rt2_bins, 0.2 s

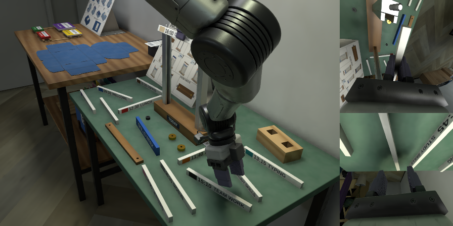R 366 -391 801, 10 -35 -93, 97 26 0, 50. L 454 -26 1074, -34 -1 -94, -94 -4 34, 11. Camera -94 -813 1337, 46 73 -50, 85 -53 1

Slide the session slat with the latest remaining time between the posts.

0 128 128 128 128 128 128 120 139 126 125 130 128 126 255
